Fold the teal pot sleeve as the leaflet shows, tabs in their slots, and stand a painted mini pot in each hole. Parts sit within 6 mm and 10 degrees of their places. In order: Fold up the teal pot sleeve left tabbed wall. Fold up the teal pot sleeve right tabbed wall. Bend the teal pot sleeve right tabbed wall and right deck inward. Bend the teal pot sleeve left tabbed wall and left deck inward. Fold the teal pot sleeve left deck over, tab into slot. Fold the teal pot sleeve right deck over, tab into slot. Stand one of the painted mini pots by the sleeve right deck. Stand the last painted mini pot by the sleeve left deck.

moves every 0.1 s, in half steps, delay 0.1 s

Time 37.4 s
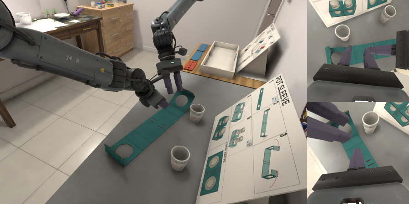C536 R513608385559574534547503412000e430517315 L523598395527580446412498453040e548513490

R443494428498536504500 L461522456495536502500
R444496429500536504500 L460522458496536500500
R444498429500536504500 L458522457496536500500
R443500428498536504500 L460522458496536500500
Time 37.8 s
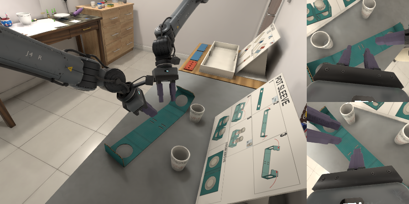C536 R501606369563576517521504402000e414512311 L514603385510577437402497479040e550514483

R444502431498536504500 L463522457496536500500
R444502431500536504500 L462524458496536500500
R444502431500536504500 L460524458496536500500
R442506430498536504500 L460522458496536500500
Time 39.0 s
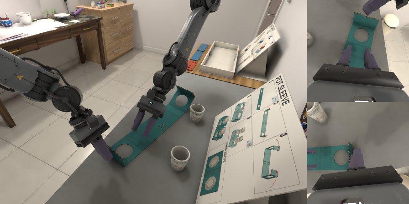C536 R468619329548581467442501419000e394506314 L488620357459571443418499558040e549520447

R504530506501514503500 L490518489498512499500
R502518505 L495518498
R500510504 L501518503
R502504501 L504518506
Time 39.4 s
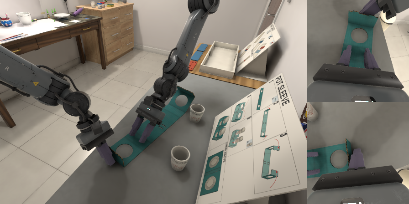C536 R468625330544582463435501424000e398512321 L486624355455570445423500564040e546520439

L506520507
L507520510503500499500
hold
hold
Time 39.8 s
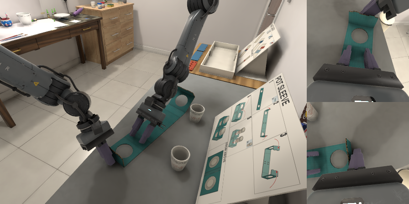C536 R469625330544582463435501424000e398512321 L487624355453569444423500564040e545520439

L504520511
R508502506
R518502519
R522498523
R516492518 L507520514
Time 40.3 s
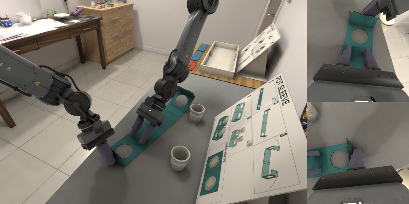C536 R469625331544582463435500424000e399513322 L486624355453569444423500564040e545520439

R510476511
R513456515
R520444524e495486482
R529440533
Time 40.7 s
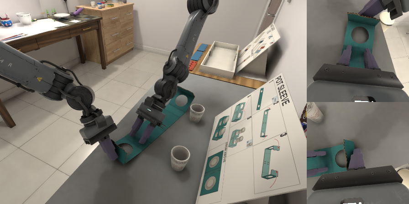C536 R471620332543582463435499424000e398512321 L486624355453569444423500564040e545520439

R537442543
R545450551
R546464554
R543480550
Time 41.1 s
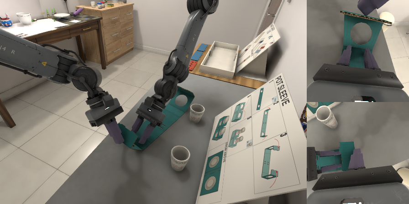C536 R477607339543582463435499424000e398512320 L486624355453569444423500564040e545520439

R533492539
R523496528
R499484502
R474458471
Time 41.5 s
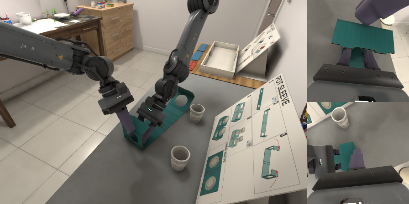C536 R484604347544582463435500424000e402516325 L487624355453569444423500564040e545520439

R466456463
R480478480
R496496498
hold
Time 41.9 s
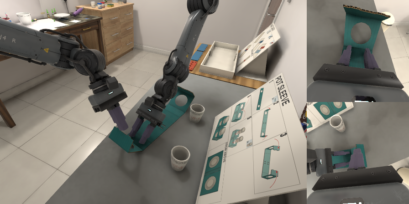C536 R479597342544582463436501423000e397510319 L486624355453569444423500564040e545520439

hold
hold
R493494497498476495537 L504494511
R482492492499454488500 L507472514504496495500
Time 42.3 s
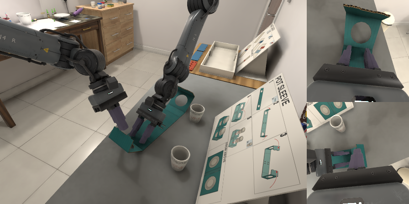C536 R479597342544582463436501424000e397510319 L487624355453569444423500564040e545520439

R472512480501446487500 L514466517501478498500
R467538476502444486500 L535480538500458500500
R466550478504444486500 L554492566500450500500
R466554478504444486500 L560496576500448500500
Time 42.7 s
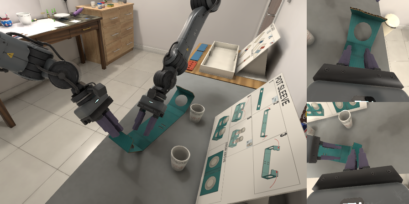C536 R474600338562577483469505405019e392498307 L491618360464571439414500551040e549520450

R469554473502444486500 L563496575500448500500
R468554474501444487500 L563498575500448500500
R471554476501444487500 L562504576498448499500
R478554481501444487500 L557510572498448499500
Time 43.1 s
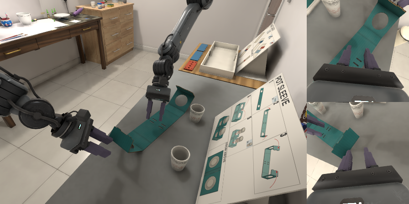C536 R467611333570570513511507401037e394494302 L504617377490571430401500514040e548519471

R501542503501446487500 L539520549500460500500
R529526528501446487500 L521528522500474500500
R544518538501446487500 L511526505498486499500
R544514540501448487500 L501522503
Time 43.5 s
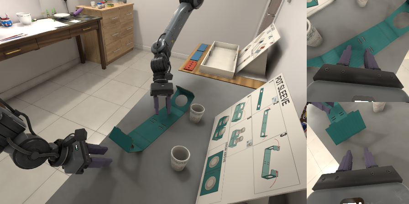C536 R467620334565562543552505414037e405500301 L513621388510571430401499485040e540520479

R533510535500458489500 L499518506
R521506521501474494500 L499518508
R508504510501488498500 L496520509
R500502504500496500500
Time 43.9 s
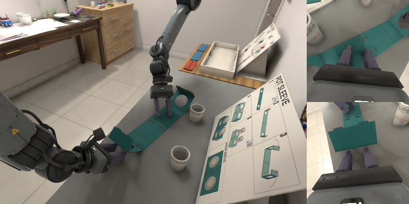C536 R475623340554557562575500434037e419505301 L514624388513569429402500482040e538521478

L497520512
hold
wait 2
R497498501
hold
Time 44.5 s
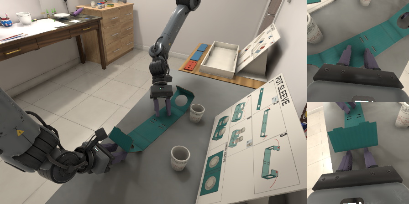C536 R475623341553557563577500436037e420505301 L513624388513569428402500482040e537521478

hold
hold
R506496511
R514492522499498502500
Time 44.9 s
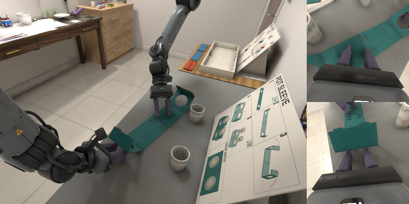C536 R475623341553557563576500436037e420505301 L513624388513569428402500482040e537522478

R518486523497498503500
R517478521493500506500
R517474521488500512500
R521472527484500517500e510468469
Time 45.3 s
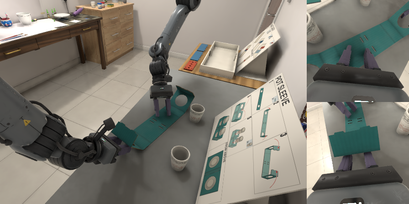C536 R479619346550562561577500436037e420502298 L513624388513569428402500482040e537522478

R525472533478500519500e515472472
R527474538476500520500e520480480
R528480539475500522500
R528486539474500523500
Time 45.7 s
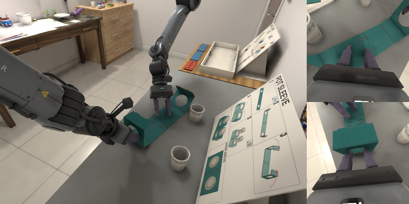C536 R485613353541578548577500436036e423496293 L513624388513569428402500482040e538522478

R528490539474500523500
R527494538474500523500
R524500535473500525500
R522504534473498525500
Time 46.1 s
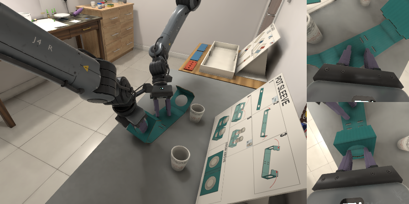C536 R491611360525592530576500435036e433498293 L513624388513569428402500482040e537522478

R521508531474498523500
R518512528474500523500
R515514524474500523500
R512512521478500521500
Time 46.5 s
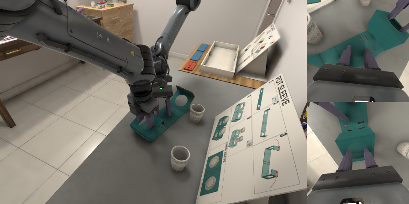C536 R495612365509599510577500436037e450503301 L513624388513569428402500482040e537522478

R507510514485502513500
R502508510492502507500
R498506504
R498504504
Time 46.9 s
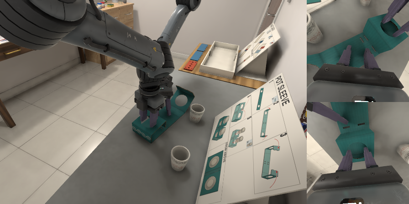C536 R497614368501600500577500436037e460508310 L513624388513569428402500482040e537522478

hold
hold
hold
R498504504
R498508504
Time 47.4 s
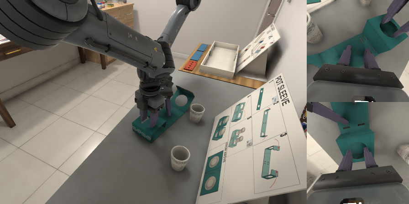C536 R497614368500600500577500436037e460508311 L513624388513569428402500482040e537522478

R497510503
R497514501
R496516500
R496516500
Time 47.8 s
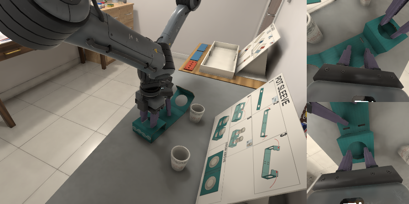C536 R498615368500600500577500436037e460509312 L513624388513569428402500482040e537521478

hold
L498520510
hold
R496512500 L498516510
R496490500 L498494510
R496468500503500499529 L495472511506502501497
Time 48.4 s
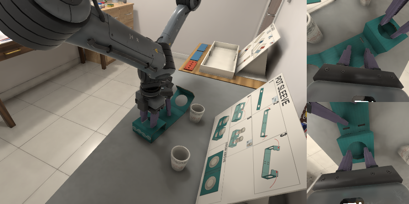C536 R497615368500600500577500436037e461509312 L513624389513569429402500482040e538521478

R502464501513500491500 L479470517499512502500
R501478498522500481500 L465488534495522502500
R496486498525500478500 L449500554495526502500
R496488498526500477500 L445502567495528502500
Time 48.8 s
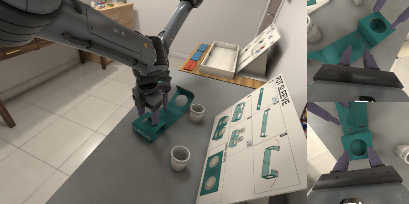C536 R497609368509599511577500436064e455505304 L508619395504569428400499493037e542519483

R500496500528500477500 L469502578495528502500
R503504503528500477500 L493502583495528502500
R506508505526500477500 L522502582495526502500e542466523
R506508505526500477500 L541502580495526502500
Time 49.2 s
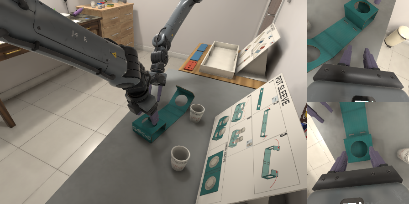C536 R497608369524592530577501436066e443501297 L502619412488566426401498515037e546514490

R506508505527500475500 L555502573495528502500
R506508505527500475500 L560502567495528502500
R505508504528500477500 L568504559493526501500
R505506504525500478500 L573504546493526501500
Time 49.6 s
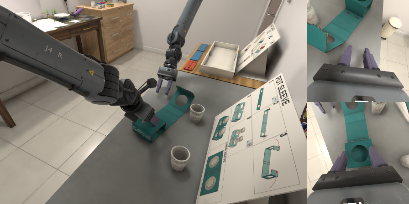C536 R498610370539579548577500436066e435501297 L514620428472563427406498535037e556505494

R503504503519500482500 L577508515495528502500
R504506502514500489500 L579510481495528502500
R502510496 L569512445495526502500
R499514497 L556512431496526500500
